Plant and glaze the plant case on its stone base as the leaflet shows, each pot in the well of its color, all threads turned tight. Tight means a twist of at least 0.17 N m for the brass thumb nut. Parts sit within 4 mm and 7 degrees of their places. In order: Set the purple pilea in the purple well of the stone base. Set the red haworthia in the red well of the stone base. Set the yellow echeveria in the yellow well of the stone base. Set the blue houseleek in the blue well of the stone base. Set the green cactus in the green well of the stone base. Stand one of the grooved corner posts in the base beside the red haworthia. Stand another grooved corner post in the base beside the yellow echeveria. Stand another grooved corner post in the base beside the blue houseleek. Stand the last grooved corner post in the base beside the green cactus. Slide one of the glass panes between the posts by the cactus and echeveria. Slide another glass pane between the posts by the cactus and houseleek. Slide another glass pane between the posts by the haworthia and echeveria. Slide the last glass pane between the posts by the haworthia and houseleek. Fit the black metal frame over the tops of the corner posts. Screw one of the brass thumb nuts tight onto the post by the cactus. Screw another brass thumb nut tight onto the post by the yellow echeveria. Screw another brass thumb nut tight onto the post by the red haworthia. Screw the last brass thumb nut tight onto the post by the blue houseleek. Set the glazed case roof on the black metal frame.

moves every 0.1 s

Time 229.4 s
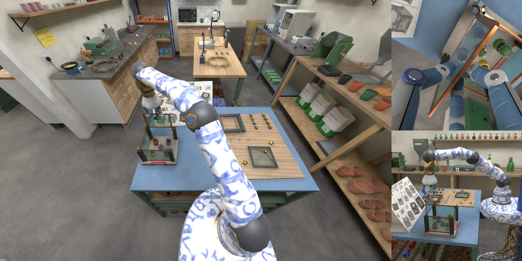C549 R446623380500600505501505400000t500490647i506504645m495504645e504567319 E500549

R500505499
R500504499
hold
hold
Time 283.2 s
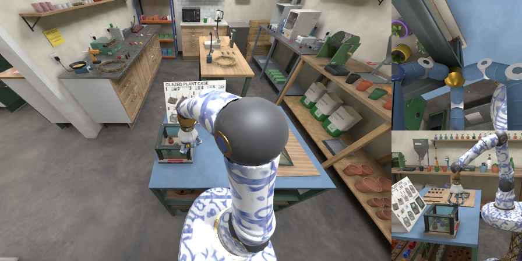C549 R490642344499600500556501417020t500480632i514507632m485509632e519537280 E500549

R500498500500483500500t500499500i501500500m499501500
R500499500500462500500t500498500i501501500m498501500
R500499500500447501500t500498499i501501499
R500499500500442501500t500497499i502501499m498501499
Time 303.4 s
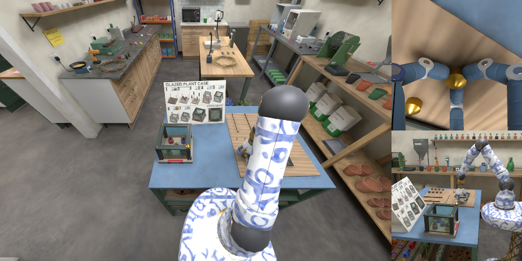C549 R575676351500600500497500600020t500481632i515508632m484509632e549548308 E500549

R500494500m506497497
R500487500500499500500
R496476499500494500500
R491468499500488500500
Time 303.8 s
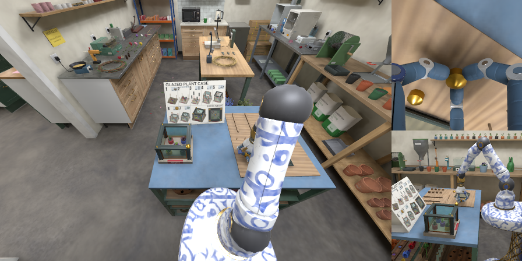C549 R575672350500600500496500600020t500481632i515508632m484509632e547546304 E500549

R480464498500481500500
R469464499500476500500t500504498i494497497m507496496
R460468499500472500500t500505498i493497496m508495495
R456473498499470500500i492496495m509495494
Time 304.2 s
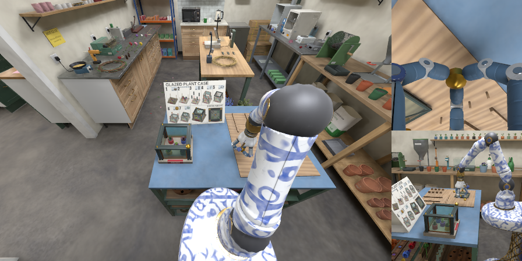C549 R562655350500600501461499592020t500482632i515508632m485509632e542539291 E500549

R454478498499469500500
R453481498500467501500t500505497
R453483498500466501500m509495495
R454485498500466501500
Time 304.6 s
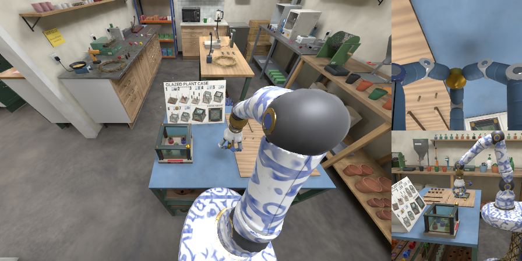C549 R542647349500600501422500562019t500482632i515508632m485509632e538536283 E500549

R455486499500467501500
R456486499500466501500
R456487498500466500500
R456487498500466500500
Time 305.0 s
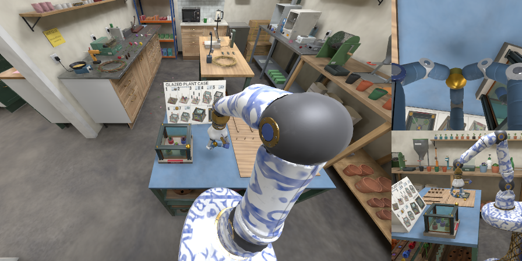C549 R522641348500600501401500516019t500482632i515508632m485509632e535535279 E500549

R457487499500467501500
R457487498499467501500
R457487498500466501500
R456487499500466501500
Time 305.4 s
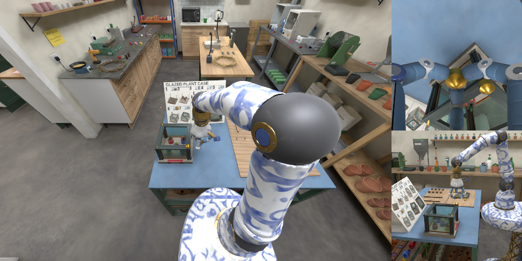C549 R506636347500600500404500473019t500482632i515508632m485509632e532535280 E500549

R455487498500466501500
R454486498500467501500
R453486498500467501500i492498495
R451487499500467500500
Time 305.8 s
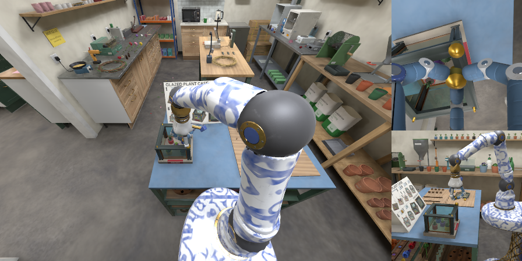C549 R483629346499600500434500425019t500482632i515508632m485509632e528537284 E500549

R450490499500468500500
R449493498500469501500e480509516
R451498498501472501500
R454505498501475501500
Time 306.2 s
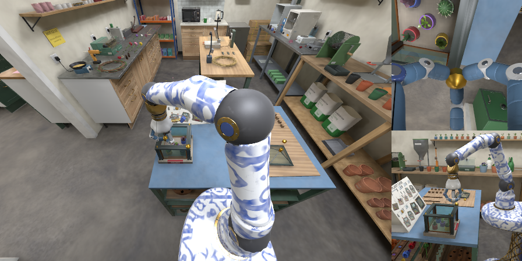C549 R464626345500600500470500404019t500482632i515508632m485509632e519541291 E500549

R465515499500480501500
R477522500500485501500
R489521500500490501500
R496515500500495501500
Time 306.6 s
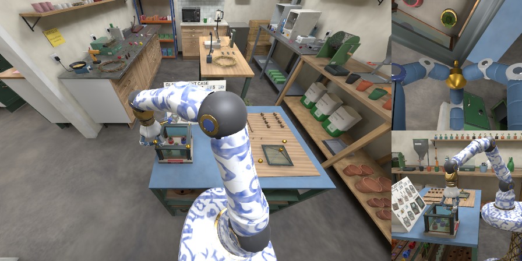C549 R450634344499600500499500400019t500482632i515508632m485509632e513546298 E500549

R500508500t500504498i493498497m508496495
Rt500503499i495499498m507497496
hold
hold
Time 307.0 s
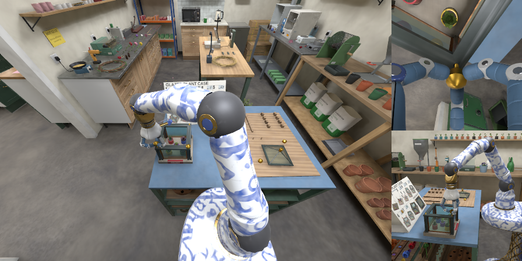C549 R450636344499600500500500400020t500482632i515508632m485509632e513546299 E500549

Rt500503498m506496496
hold
hold
R500501500
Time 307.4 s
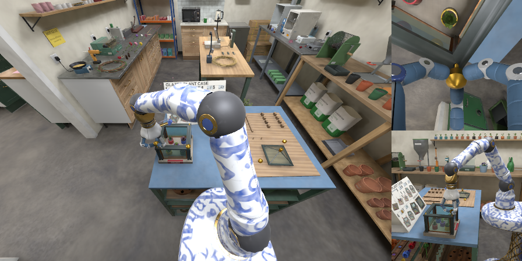C549 R450636344499600500500500400020t500482632i515508632m485509632e513546299 E500549

R499503500
R499505500
R500505500
R500505500
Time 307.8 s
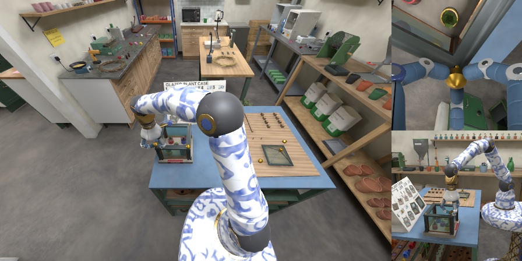C549 R450638344499600500500500400020t500482632i515508632m485509632e512547299 E500549

R500505500
R500505500
R500505500
R500506500
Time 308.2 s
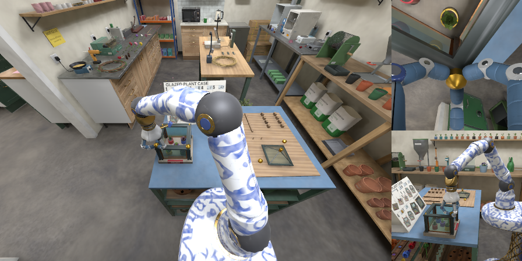C549 R450640344499600500500500400019t500482632i515508632m485509632e512547300 E500549

R500499500t500504498i493498497m508496495
hold
hold
hold
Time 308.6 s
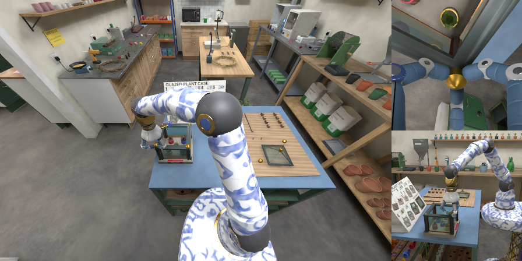C549 R450640344499600500500500400019t500482631i515508632m485509632e512547300 E500549

hold
hold
R501500500t500503499i495499498m506496497
hold
R502500501i494499497
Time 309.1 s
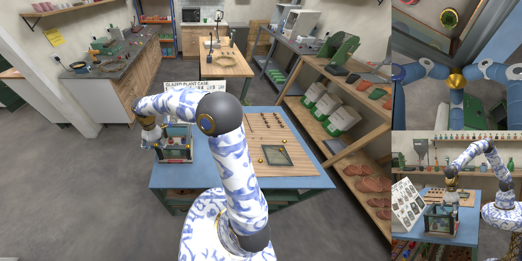C549 R450640344499600500500500400020t500482632i515508632m485509632e512547300 E500549

R501500501m507496496
R500500501
R499501500
hold
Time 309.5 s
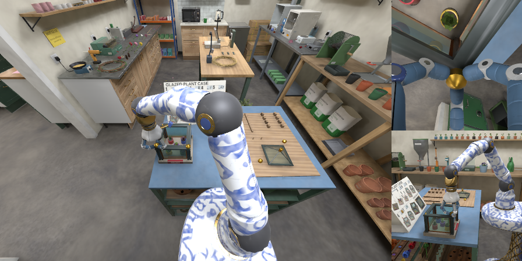C549 R450640344499600500500500400020t500482632i514509632m485509632e512547300 E500549

R499500499
R500500499t500504498i493498497m509496495
hold
R501500500t500503499i495498498m507496496
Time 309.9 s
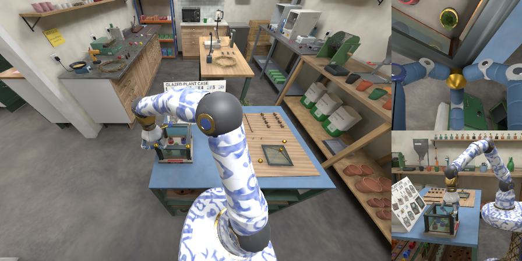C549 R450640344499600500500500400019t500482632i514509632m485509632e512547300 E500549

Rt500503498i495498497
R500500501
hold
R500500500
hold
R500500500
R500501500
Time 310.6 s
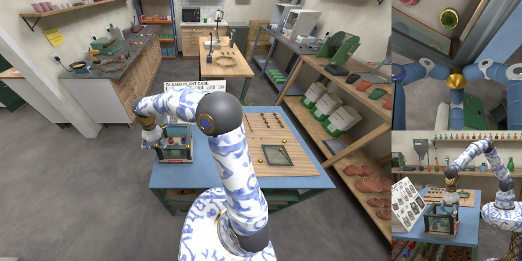C549 R450641344499600500500500400020t500482632i515509632m485509632e512547300 E500549

R500503500
R500504500
R500504500
hold
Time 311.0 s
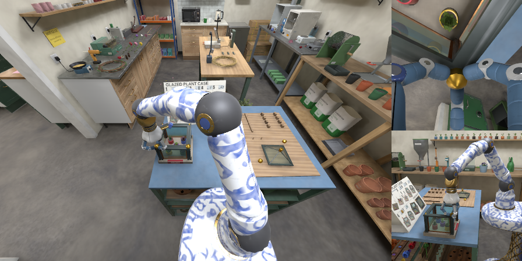C549 R450642344499600500500500400020t500482631i515509632m485509632e512548300 E500549

hold
R500500500500524499500t500504498i492497496m509495494
R500500500500549499500t500507496i489495493m512493491
R500501500500559500500i488495493
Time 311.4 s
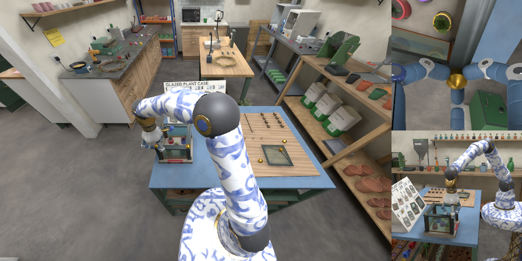C549 R450642344499600500476500403019t500482631i515508632m485510632e510547299 E500549

R500500500500560500500
R500500500500559500500i488496493
R500500500500559500500
R500500500500559500500
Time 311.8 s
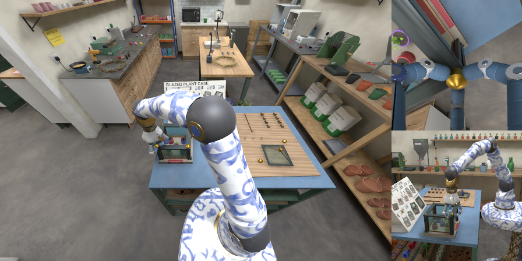C549 R450642344499600501406499467019t500482631i515508632m486510631e507547295 E500549

R500500500499559500500
R501500501499559500500
R501500501500559500500
R501500500500559500500e490500490
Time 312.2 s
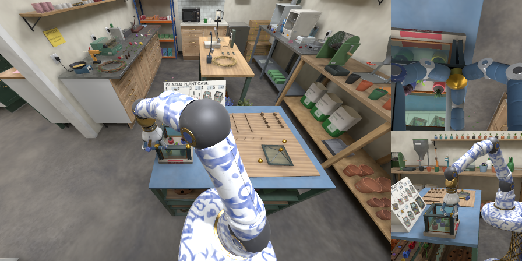C549 R450642344499600500414499551019t500482631i515508632m486510631e505547292 E500549

R501500500500560500500
R501500500500559500500
R501500500500559500500
R501500500500560500500i487497493m511492492
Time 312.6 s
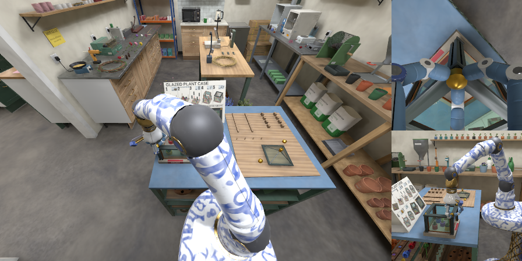C549 R450642344499600500486500599019t500482631i515508632m486510631e501547288 E500549

R501500500500560500500
R501500500499559500500
R501500500499559500500
R501500500500559499500
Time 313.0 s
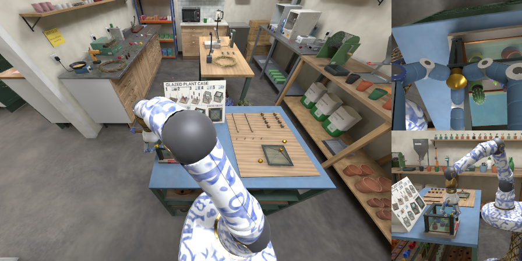C549 R450642344499600500559501580019t500482631i515508632m486510631e497548285 E500549

R501500499500559499500e488503489
R501500499500559500500
R501500499500559500500
R501500499500559499500
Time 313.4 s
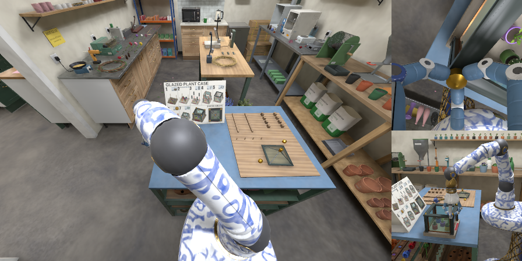C549 R450642344499600500600501505019t500482631i515508632m486510631e493549281 E500549

R501501499500556499500
R501500499500535500500
R501500499500513500500
hold
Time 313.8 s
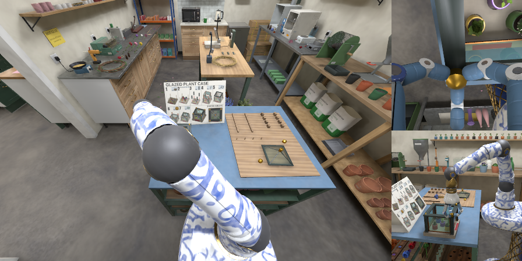C549 R450642344499600500583501444019t500482631i514508632m485509631e490550279 E500549

hold
R500500500500497499500t500505497i491498495m509494494
R500500500500491500500t500502499i496499498m503498498
R500500500500472500500t500499500i501500500m500501500
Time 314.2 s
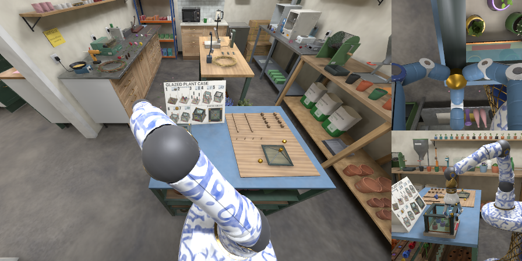C549 R450642344499600501586501448019t500482631i514508632m485509632e490550279 E500549

R500500500500452500500t500498500i501500500m499501500
R500500500500442500500t500498500i502501500m499501500
R500500500500440501500t500498500i502501500m499501500
R500500500500440501500t500497500i503501500m498502500
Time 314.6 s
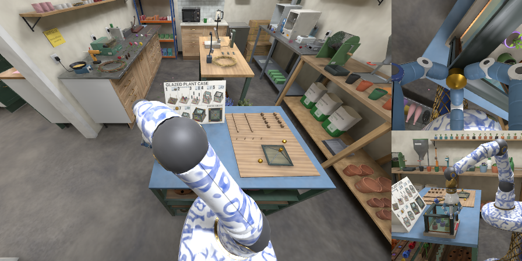C549 R450642344499600500599501514023t500480632i516509632m483510632e495549283 E500549

R500500500500441500500t500498500
R500499500500441500500i503501500
R501499500500440501500m499500500e507498506
R501500500500440501500t500499501i501501500m499500500
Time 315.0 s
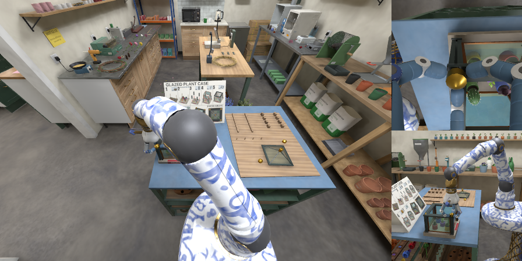C549 R450642344499600500552500585028t500478631i519510632m481512632e498548286 E500549

R500500500500441500500i501501500
R500499500500441500500
R500499500500440501500
R500499500500440501500m499500500
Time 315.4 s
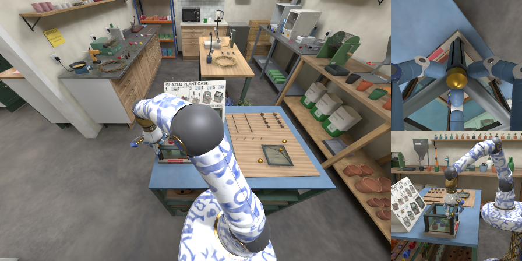C549 R450642344499600500456500590031t500477632i520511632m481512632e502547290 E500549

R500500500500441500500
R500500500500440500500
R500500500500440500500
R501499500500441500500
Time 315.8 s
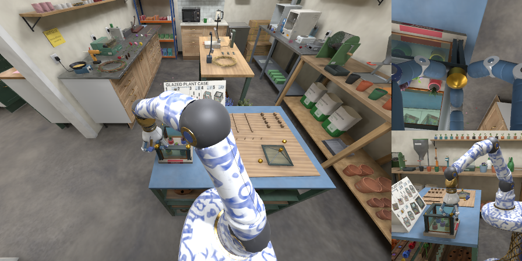C549 R450642344499600500402499522031t500477632i521511632m480512632e505547293 E500549

R501500500500441500500
R500500500500441500500
R500500500500440500500
R500499500500440501500e506501505
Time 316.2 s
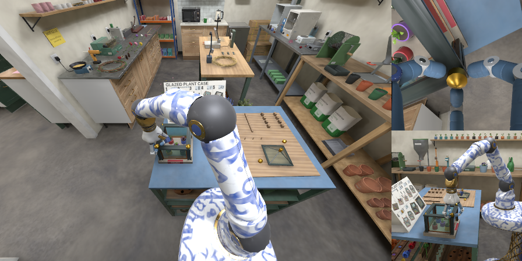C549 R450642344500600500421500439031t500477632i521511632m480512632e509547297 E500549

R500499500500441501500
R500499500500441500500
R501500500500440500500
R501500500500440500500
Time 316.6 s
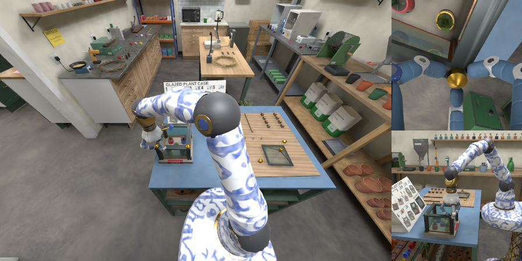C549 R450642344499600500498500400031t500477632i521511632m480512632e512548300 E500549

R500500500501445500500
R500500500501466500500
R500500500500488500500
hold
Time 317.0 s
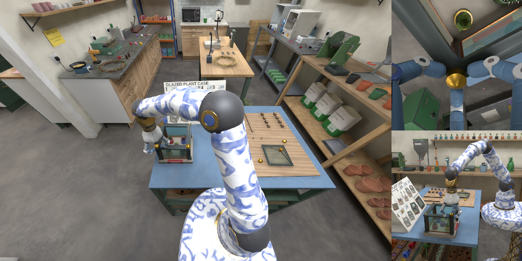C549 R450642344499600500549501413031t500477632i521511632m480512632e514548303 E500549

hold
Rt500503500i498499500m502499500
R500499500500502500500t500505500i496498500m504498500
R500499500500504500500
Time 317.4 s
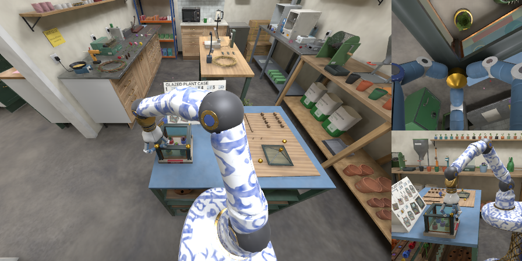C549 R450642344499600500548501412027t500479632i519511632m481511632e514548303 E500549

R500499499500509500500t500504500i496498500m504498500
R500499499500528500500t500503500i496498500m504498500
R500499500500548500500t500498500i496498500m499500500
R500500500500557500500t500502498i496498497m503497497
